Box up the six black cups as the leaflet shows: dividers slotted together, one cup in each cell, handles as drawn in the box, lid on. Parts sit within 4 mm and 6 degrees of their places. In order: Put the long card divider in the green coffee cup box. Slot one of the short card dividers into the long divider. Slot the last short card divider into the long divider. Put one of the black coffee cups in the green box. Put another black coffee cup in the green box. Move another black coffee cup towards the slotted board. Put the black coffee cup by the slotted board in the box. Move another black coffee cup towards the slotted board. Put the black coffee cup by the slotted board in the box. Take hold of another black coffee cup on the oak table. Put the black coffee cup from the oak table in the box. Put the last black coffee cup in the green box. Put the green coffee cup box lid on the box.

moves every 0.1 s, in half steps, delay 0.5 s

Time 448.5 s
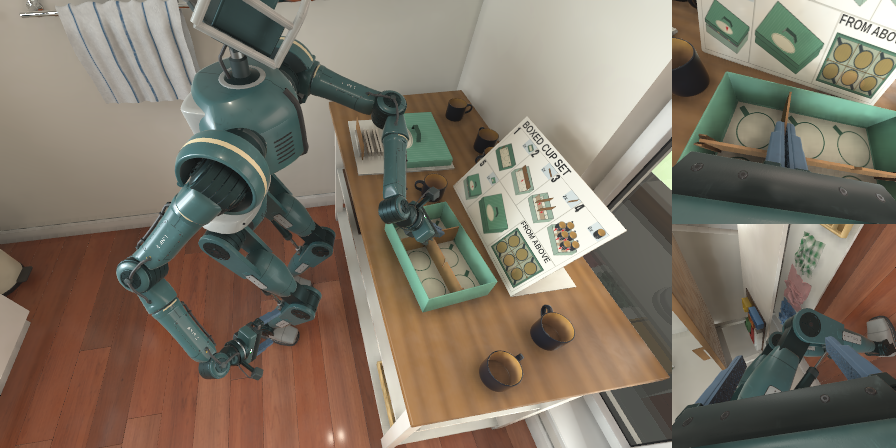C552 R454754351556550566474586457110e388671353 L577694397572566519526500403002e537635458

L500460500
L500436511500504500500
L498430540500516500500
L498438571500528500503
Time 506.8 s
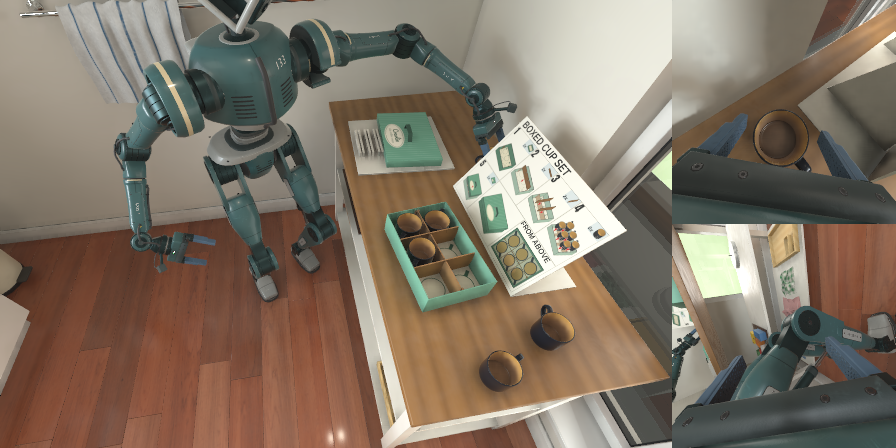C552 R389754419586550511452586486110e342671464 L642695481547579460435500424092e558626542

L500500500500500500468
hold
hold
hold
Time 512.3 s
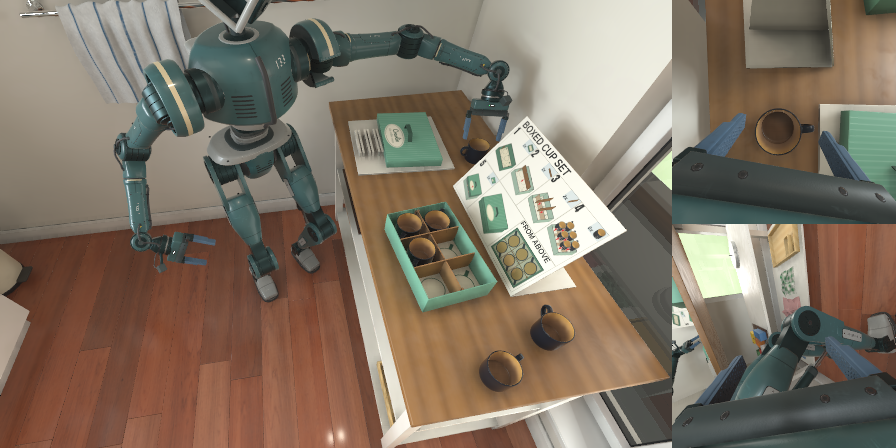C552 R389754419586550511452586486110e342671464 L628686493494594466402501521102e562624535

L500500504512558488500
L503500501511558486500
L503500501509558485500
L503500501506554484500
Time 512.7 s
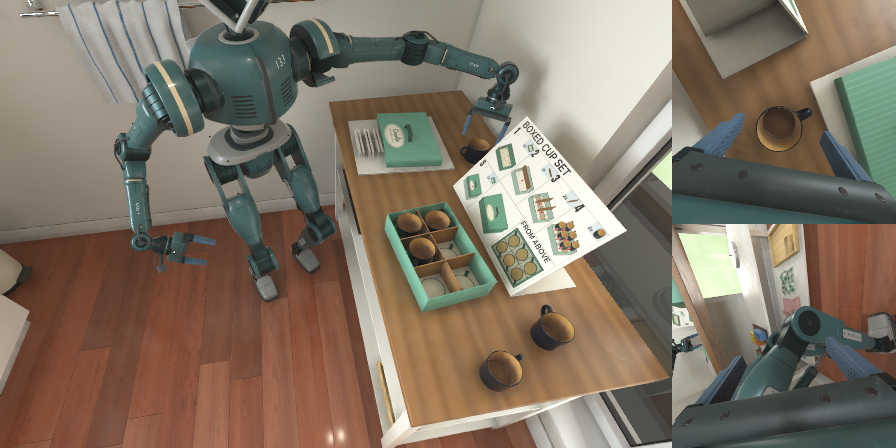C552 R389754419586550511452586486110e342671464 L627686494488597481420501559105e564625527

L503500503505548487500
L503500501504536489500
L502500499501524493500
L501502502500512496500
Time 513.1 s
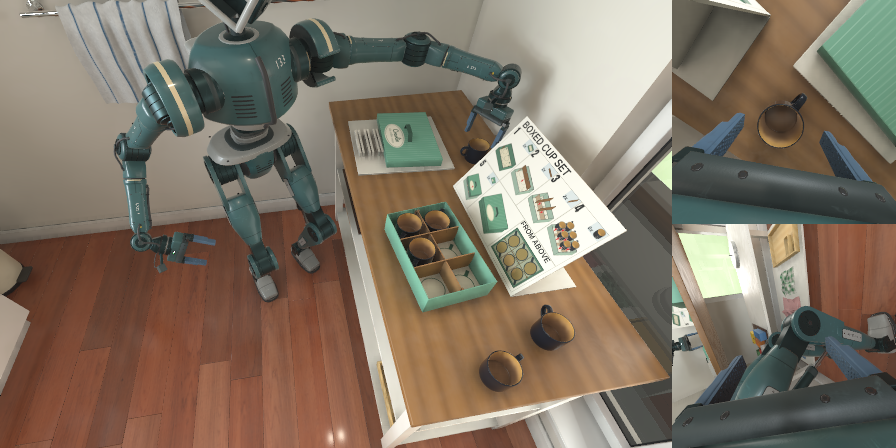C552 R389754419586550511452586486110e342671464 L628686494491599495452500588105e564624527

hold
L499500498
hold
L500502500
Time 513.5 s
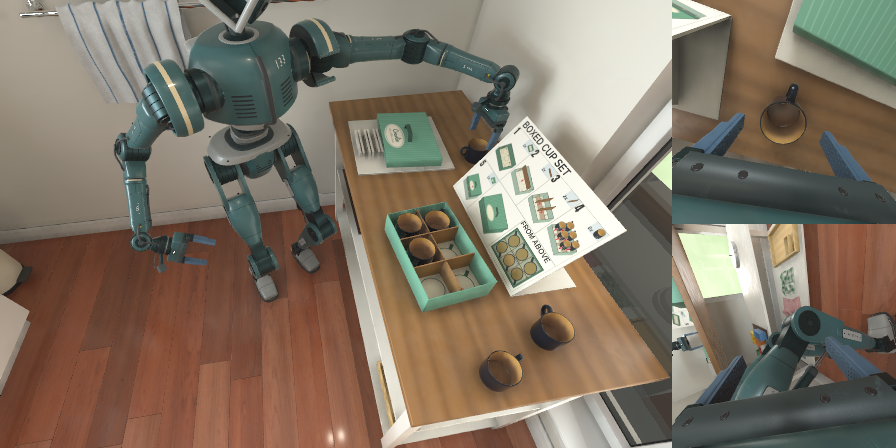C552 R389754419586550511452586486110e342671464 L628686494498600499479500598105e563624530

L498518501
L497534499501500502491
L497540499
L498536501500500500490
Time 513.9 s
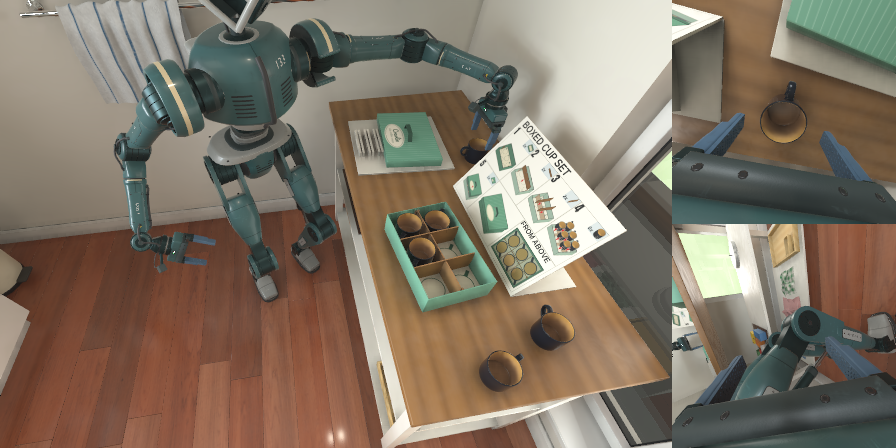C552 R389754419586550511452586486110e342671464 L628686495500600500485500599105e563624531

L498528501
L500522500
L500512500
hold
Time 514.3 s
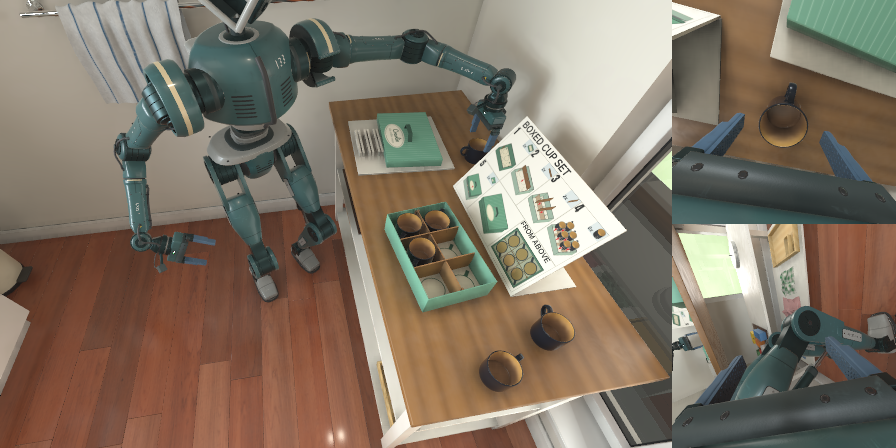C552 R389754419586550511452586486110e342671464 L628691494500600500484500599097e563625530

L500500500
L500500500500498500468
hold
L500500500500500500500
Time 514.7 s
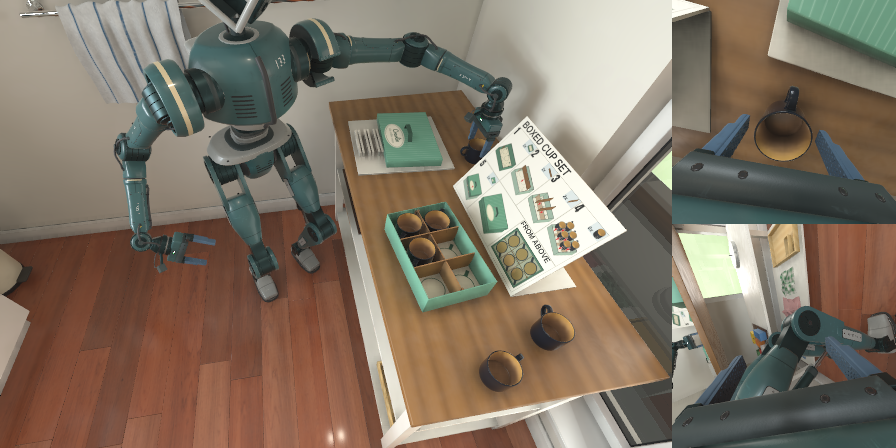C552 R389754419586550511452586486110e342671464 L628697495500600500484500599091e563627529

hold
hold
hold
hold
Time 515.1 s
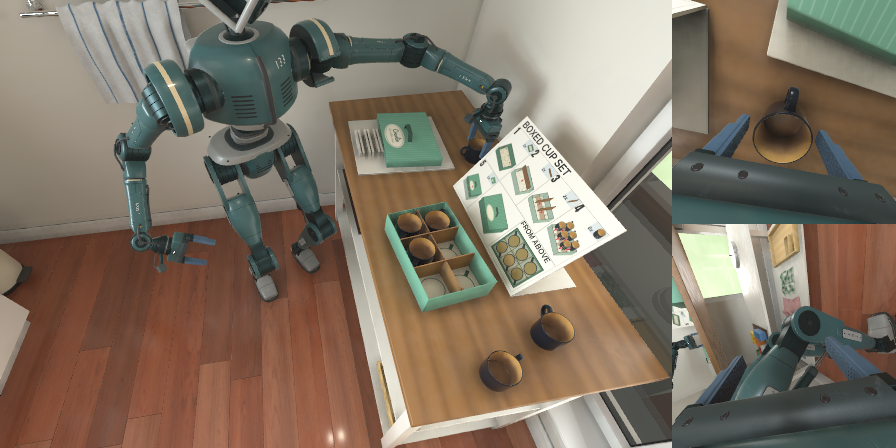C552 R389754419586550511452586486110e342671464 L628697495500600500484500599082e563627530

hold
L500472500
L500440500
L497410499
L490400498500498500500
L467406488500490500500
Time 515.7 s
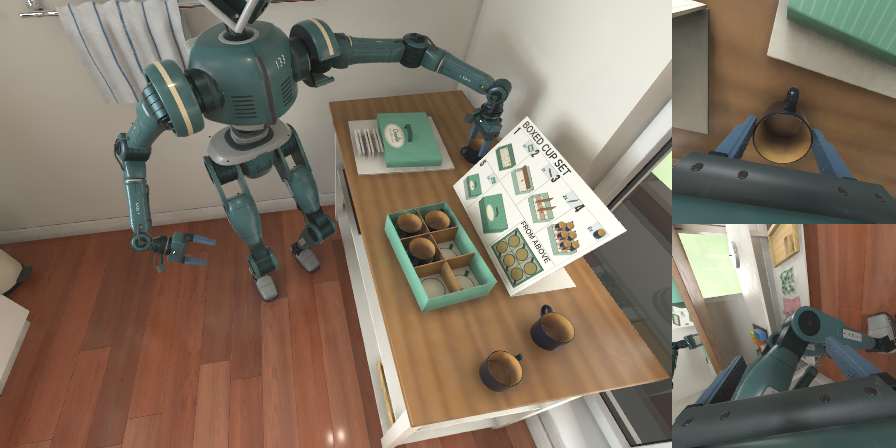C552 R389754419586550511452586486110e342671464 L628697495500600500484500599074e563627530

L437426482500480500500
L414454472500470500500
L399476470501466502500
L394490468501466502500
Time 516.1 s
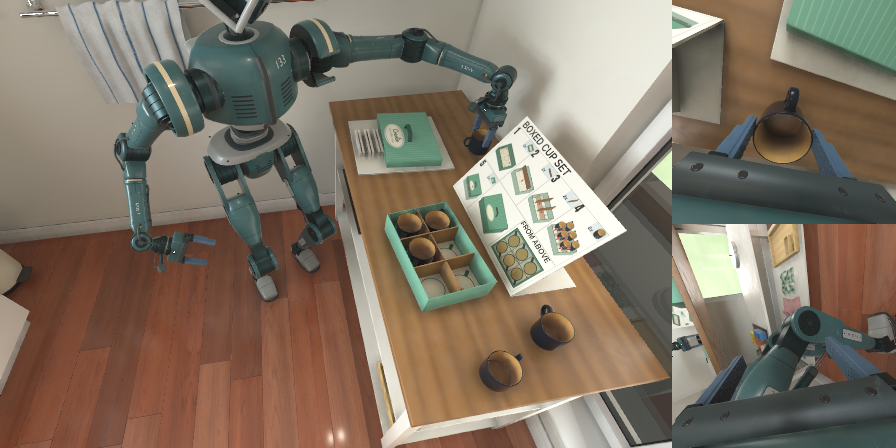C552 R389754419586550511452586486110e342671464 L627681494500600500483500599074e562622533

L394496468499468503500
L392502467499468503500
L393504466499468503500
L393506466501466502500
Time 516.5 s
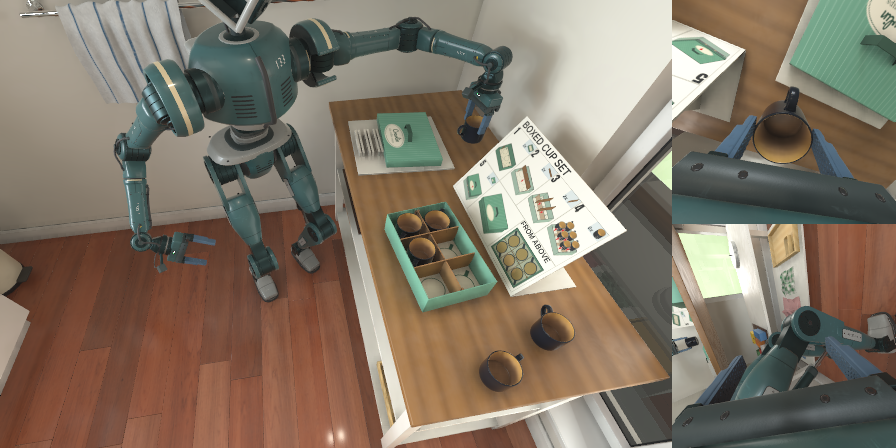C552 R389754419586550511452586486110e342671464 L611670489501600500465500594074e558619543

L392510467501462502500
L392512467499460503500
L393514466499460503500
L400514467499464503500
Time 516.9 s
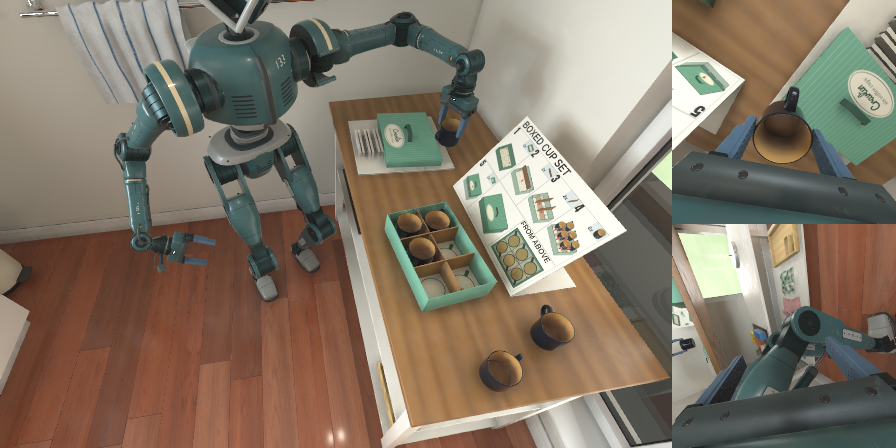C552 R389754419586550511452586486110e342671464 L589670482501600500445500583074e555619549

L409514472501470502500
L427512478501476502500
L450508485500484500500
L474504492498492501500
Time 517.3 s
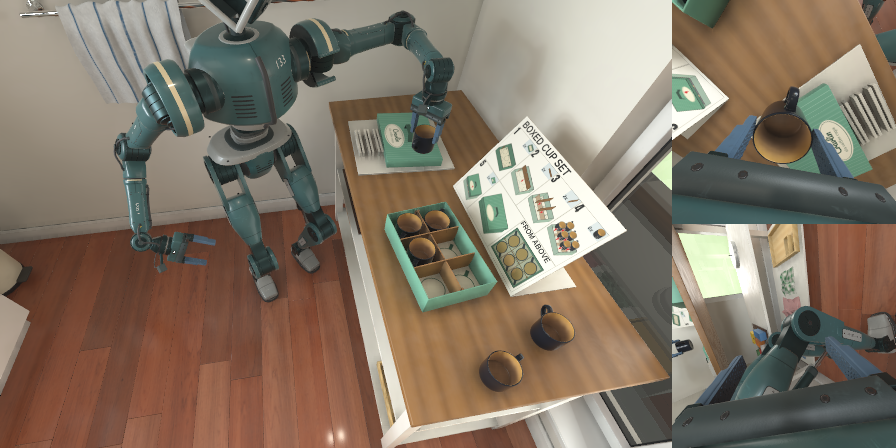C552 R389754419586550511452586486110e342671464 L567672475501600500424500565074e555619549

hold
hold
hold
B502499500
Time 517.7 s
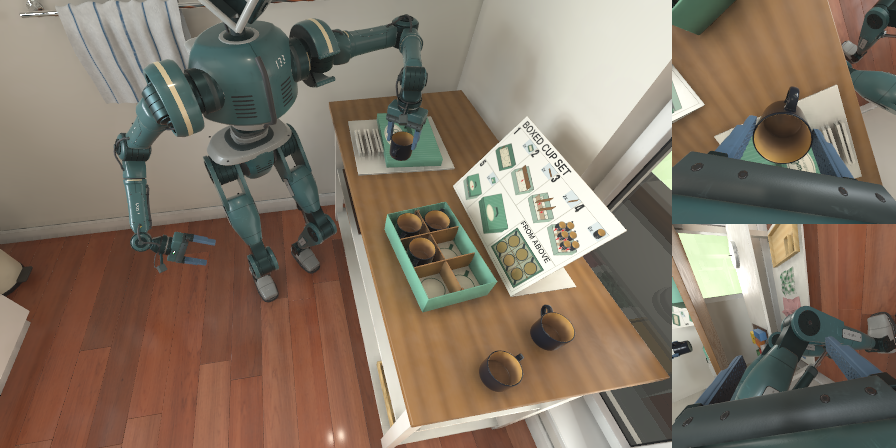C552 R389754419586550511452586486110e342671464 L552674471500600500414500550074e557620545

B508496500
B516491500
B525487499
B532483499
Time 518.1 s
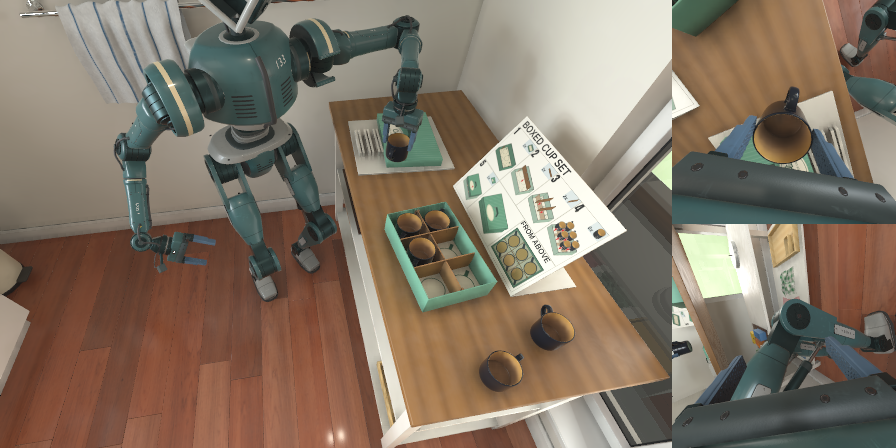C552 R389754419586550511452586486110e342671464 L551674470500600500413500549074e557620545

B539479499
B546475499
B552472499
B556470499
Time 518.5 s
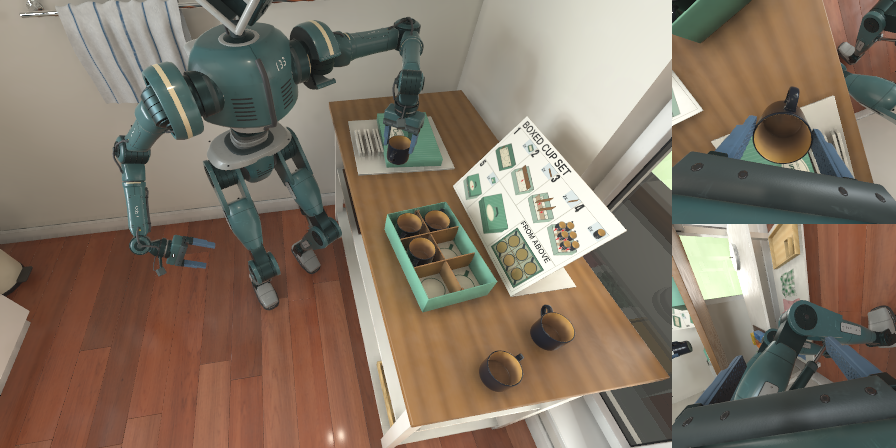C552 R390754412586550511452586486110e343671458 L552674464500600499413500549074e558620539

B560469499
B562467499
B564466499
B563466499
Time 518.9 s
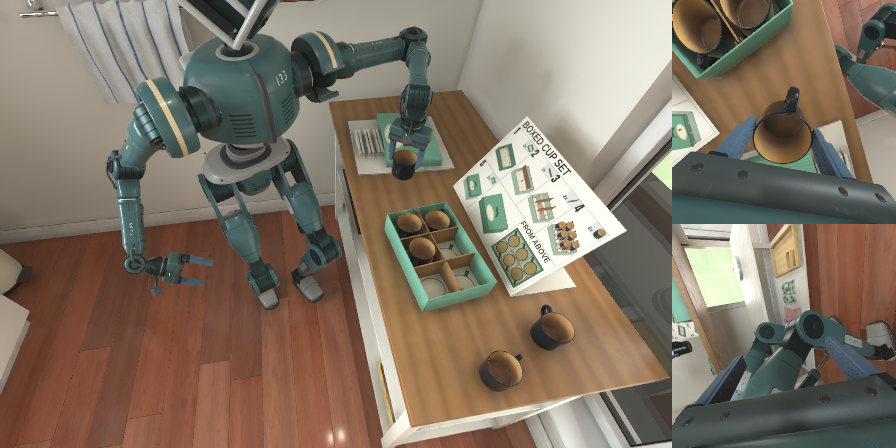C552 R392754392586550511452586486110e345671437 L555674442500600500413500550074e561620517

B563467499
B561468499
B557470499
B553472499
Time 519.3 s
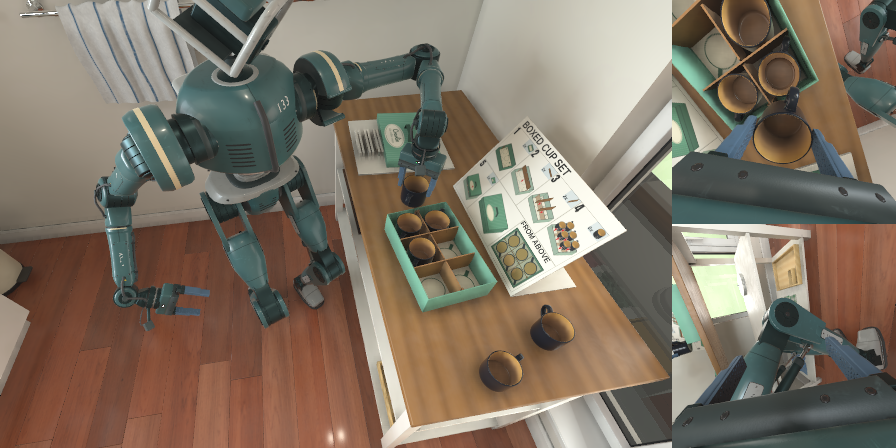C552 R396754363586550511451586486110e349671408 L558675413500600500413500550074e565620488

B547475499
B542478499
B535481500
B527485500
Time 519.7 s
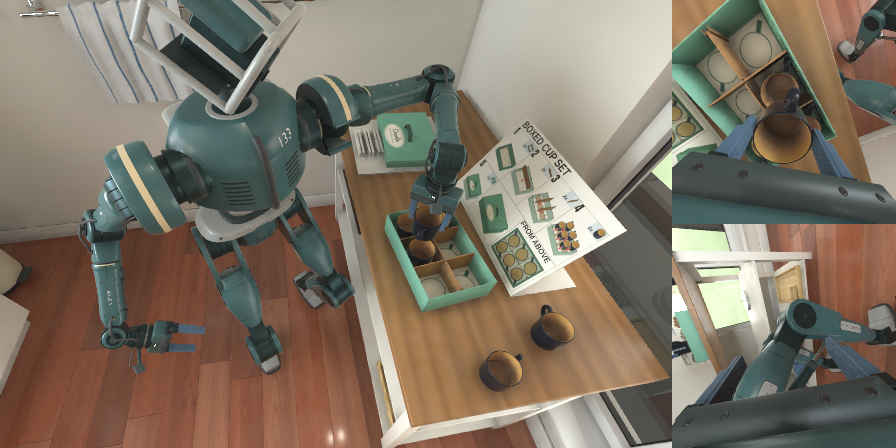C552 R399754334586550510451586486110e352671380 L562675384500600500413500550074e569620459

B519490500
B511494500
hold
hold
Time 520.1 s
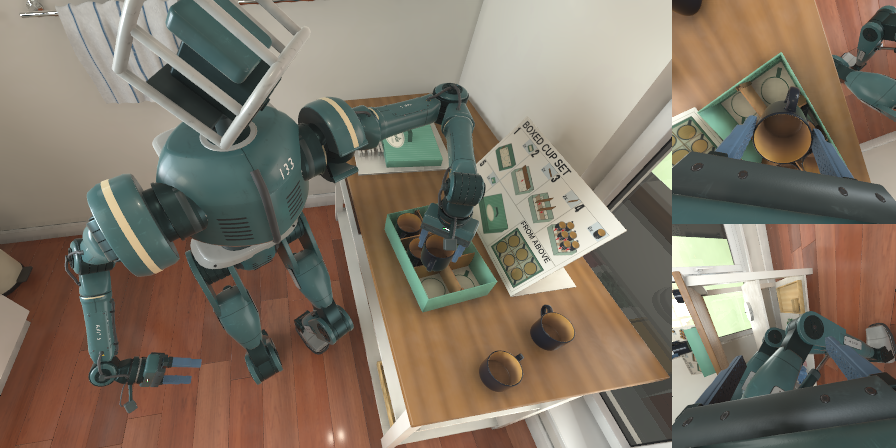C552 R401754316586550510451586487110e354671364 L564675365500600500414500550074e571620442

hold
hold
hold
hold
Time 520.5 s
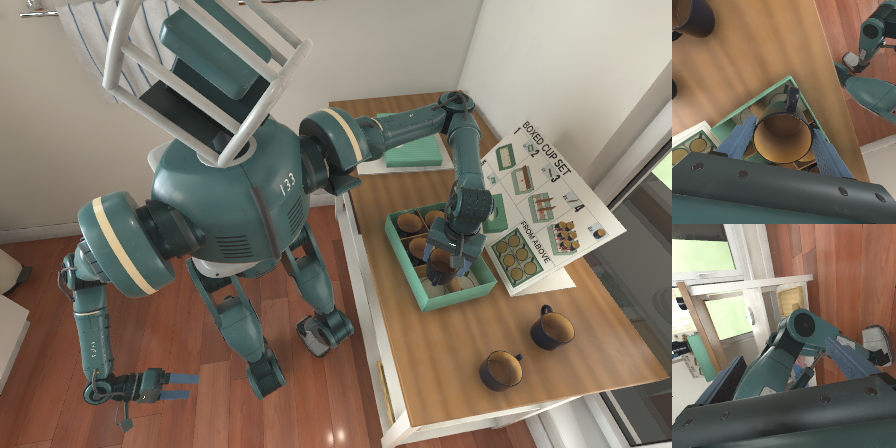C552 R402754308586550510451586487110e355671353 L565675357500600500414500550074e572620432

L503508501500498500500
L504518500500496500500
L504526500
L502530499
L500538500
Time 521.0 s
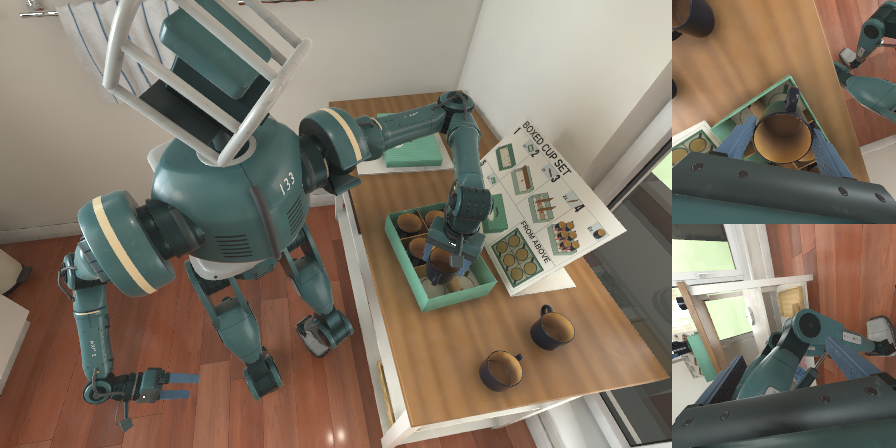C552 R402754308586550510451586486110e355671354 L565674357500600500414500550074e572620432

L498546501
L500556500
L500560500
L500552500
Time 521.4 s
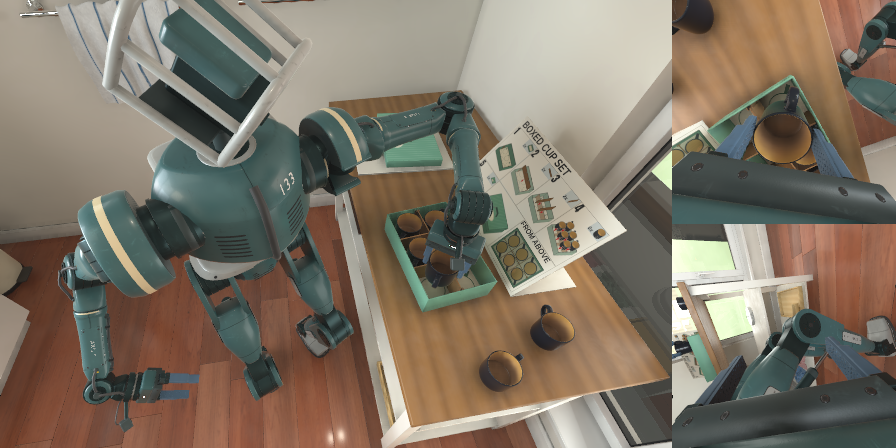C552 R402754308586550510451586486110e355671354 L566678357500600500413500549074e572621432

L500536500
L500518500
hold
hold
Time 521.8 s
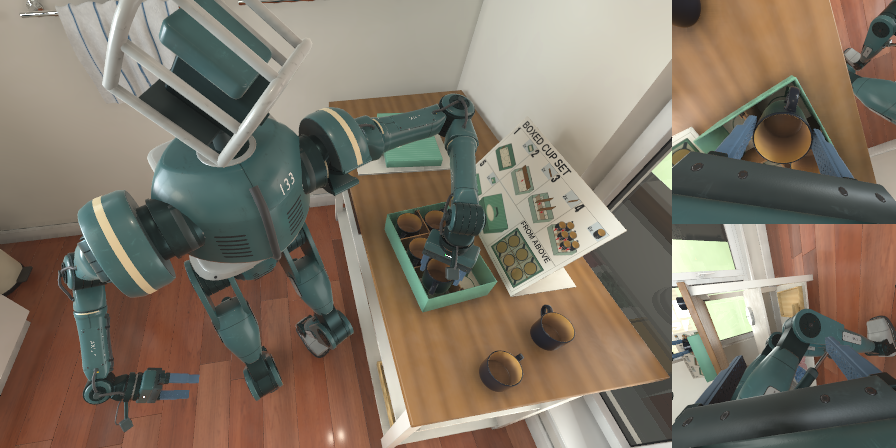C552 R402754308586550510451586486110e355671354 L566690357500600500413500549074e572623431

L498502501498500501510
L500502500498500501504
L500502500
hold
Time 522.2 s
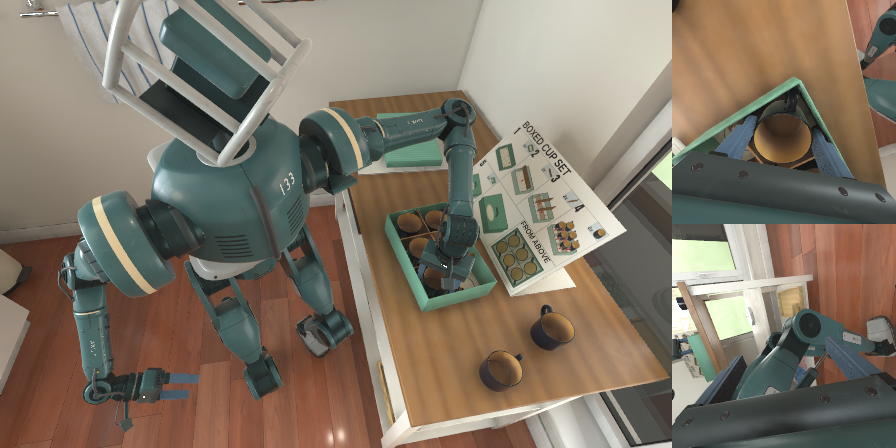C552 R402754308586550510451586486110e355671354 L566696357501600500413501549074e573624430

L500484500
L500454500
L510436483502506499500
L526440454502514499500
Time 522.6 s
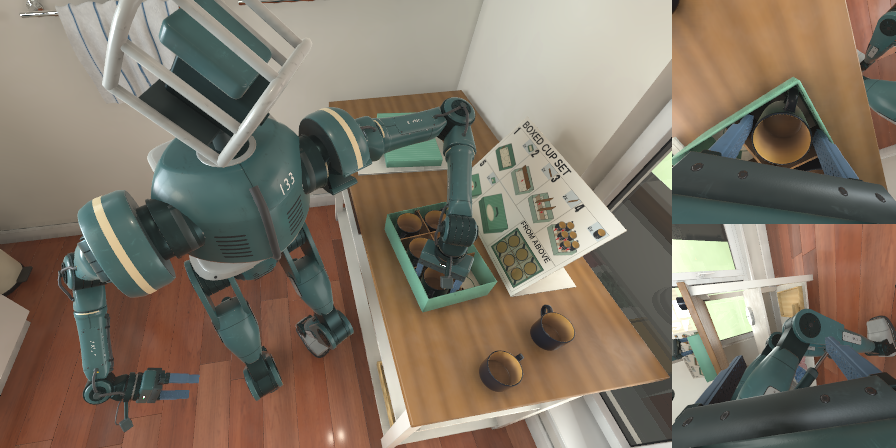C552 R402754308586550510451586486110e355671354 L566696358501600499413501549078e572624431

L541458425501522502516
L549478408500526500500
L552492401500528500525e526514405
L554502400500528500500
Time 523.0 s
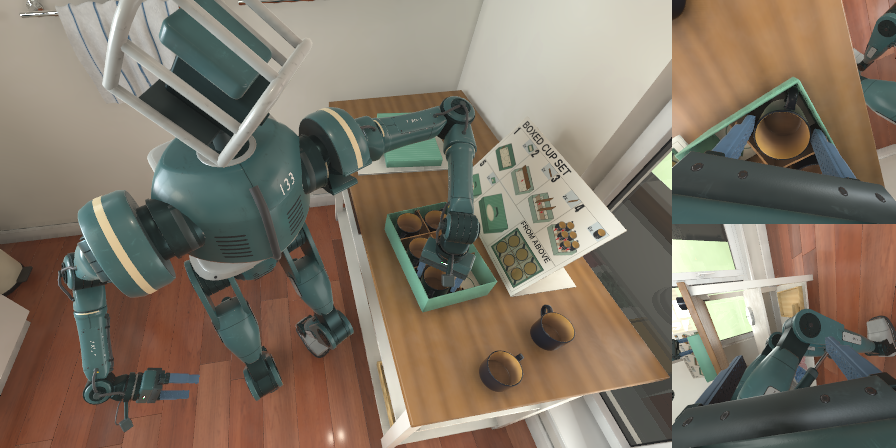C552 R402754308586550510451586486110e355671354 L566690357501600499413501549078e573623431

L556506399499528498500
L554512400499532498500
L553514402499532498500
L551516408499530498500
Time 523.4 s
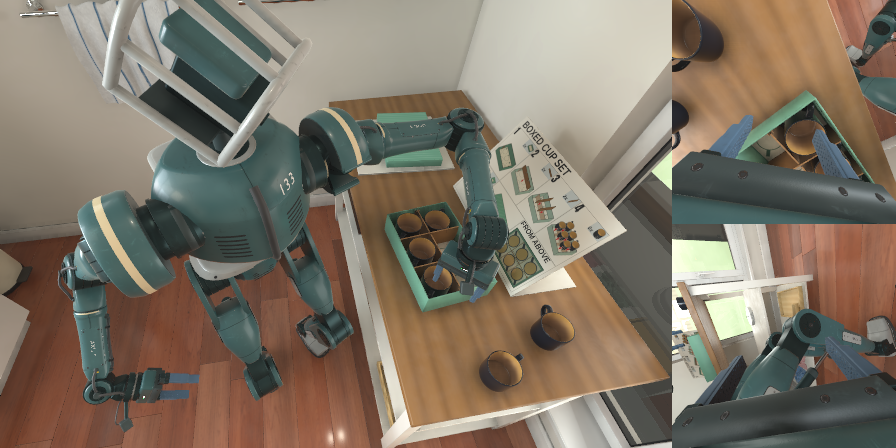C552 R402754308586550510451586486110e355671354 L574683341500600499422500562092e578626414

L543514420499526498500
L533512440497520499500
L521508463497512499500
L511506484499504498500
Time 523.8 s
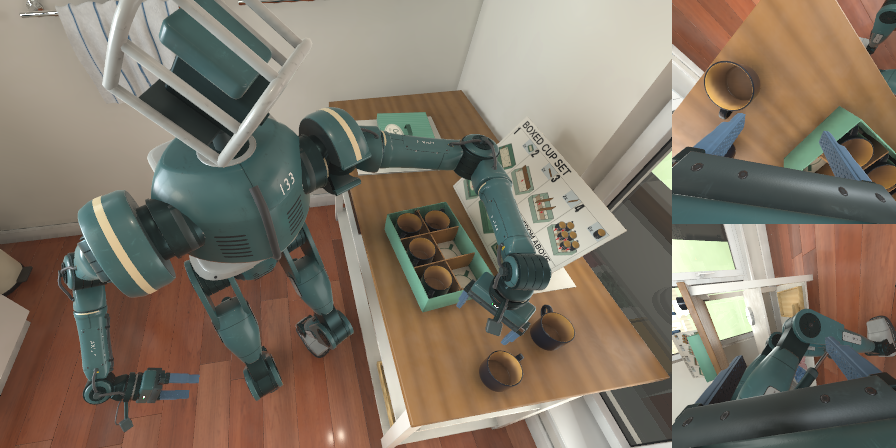C552 R402754308586550510451586486110e355671354 L586684321499600500437500578103e579629393

hold
hold
hold
hold
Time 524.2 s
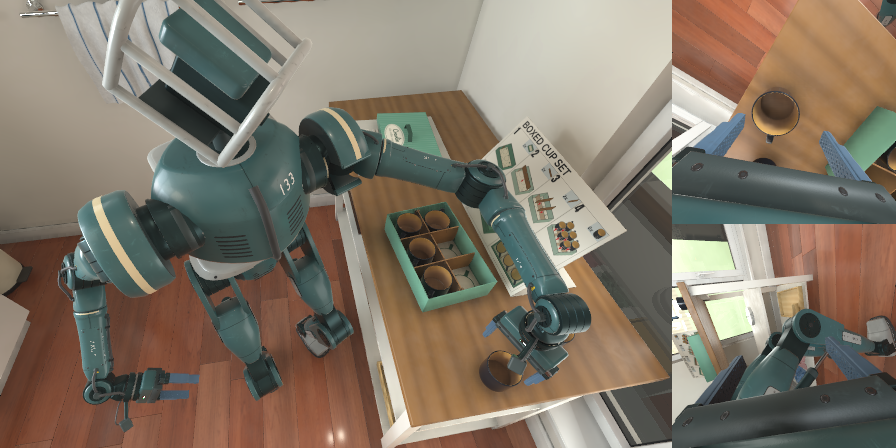C552 R402754308586550510451586486110e355671354 L593687306499600500451500587103e577630378

hold
L501500502
L501502502
hold
hold
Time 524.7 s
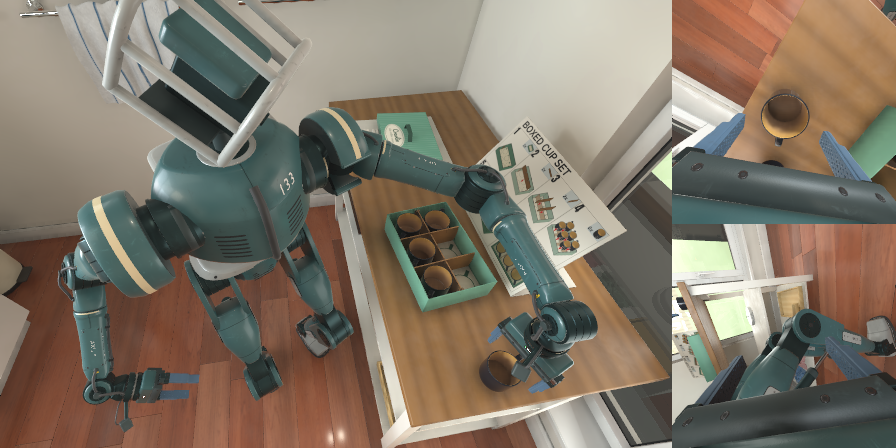C552 R402754308586550510451586486110e355671354 L594687305500600500452500588103e577630378

hold
L499524503500498500496
L500548504500498500488
L500554504
L500540500
L500520500
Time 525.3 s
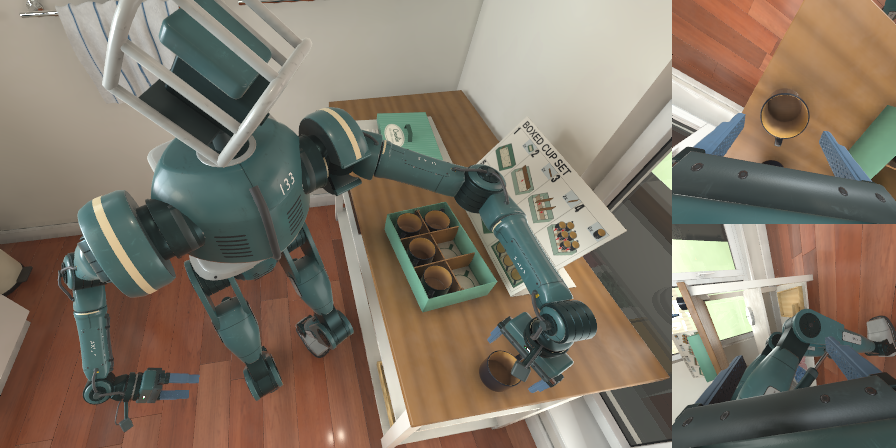C552 R402754308586550510451586486110e355671354 L594687305500600500452500588103e577630378

L500508500
hold
L500500500500500500468
hold
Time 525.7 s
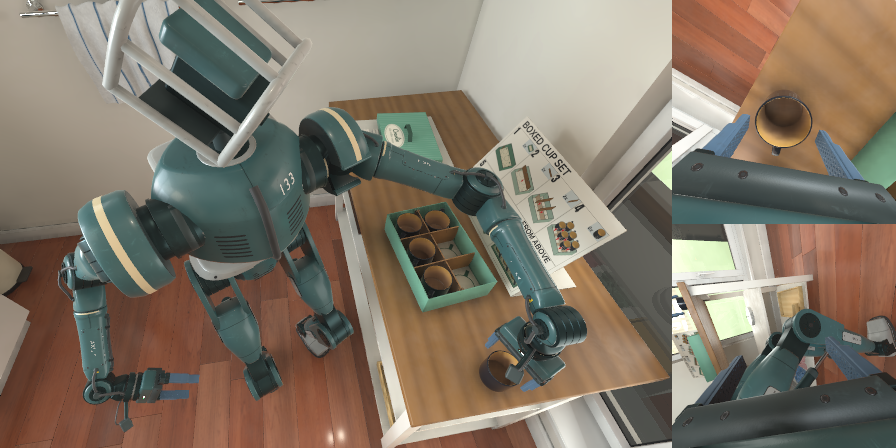C552 R402754308586550510451586486110e355671354 L594696306500600500451500587091e576634378

hold
hold
hold
hold
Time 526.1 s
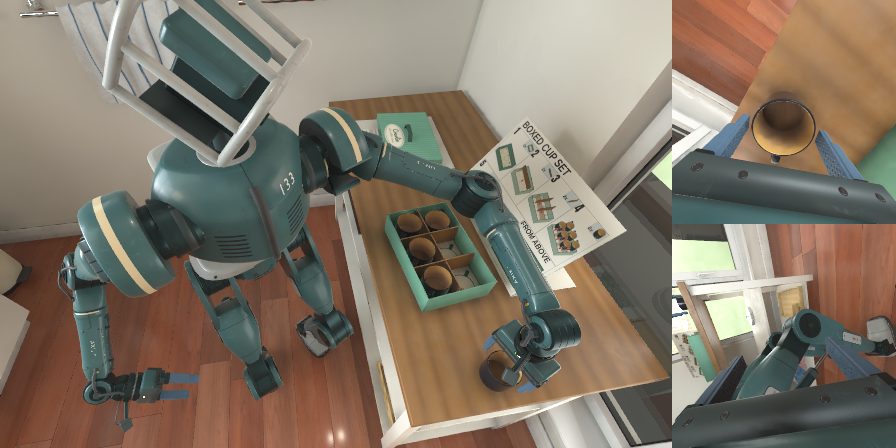C552 R402754308586550510451586486110e355671354 L594698306500600500451500587091e576635378

hold
hold
L499502503500500500530
L499500503
